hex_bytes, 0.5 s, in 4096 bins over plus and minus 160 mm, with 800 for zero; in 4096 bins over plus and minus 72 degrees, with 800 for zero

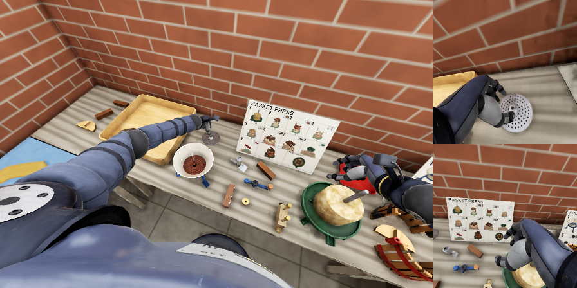R 374 469 231, -39 87 31, 63 0 78, 27, tips 15 18 125, 15 76 125, 6 44 74, -10 40 66, -21 39 60. L -36 730 612, 29 96 1, 4 0 -100, 27, tips 15 -18 124, 15 -75 125, 7 -44 74, -10 -40 66, -21 -39 60. Base. Head 17 55. Camera 1568, 0 82 57, 100 0 0

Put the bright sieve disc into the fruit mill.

7808008D9800800800B788008008008008008008008008008008008008008008007B57FE8F0800800800B85800800800800800800800800800800800800800800800800800800800800
